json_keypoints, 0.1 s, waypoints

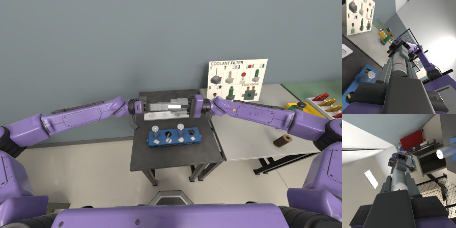R 473 -19 267, 1 100 0, -22 0 -98, 37. L 473 15 269, 0 -100 0, -75 0 67, 38. Camera 127 -2 636, 63 -1 -77, -2 -100 0
{"right": {"points": [471.6, -138.9, 267.1, 478.7, -19.0, 295.4, 466.3, -18.8, 239.4]}, "left": {"points": [473.1, 134.8, 269.2, 451.5, 14.8, 287.8, 494.4, 14.9, 249.5]}}

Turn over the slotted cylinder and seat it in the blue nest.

{"right": {"points": [470.6, -139.3, 267.8, 476.7, -19.3, 290.8, 466.5, -19.3, 244.6]}, "left": {"points": [472.2, 134.4, 268.5, 442.3, 14.5, 295.1, 501.7, 14.3, 242.2]}}
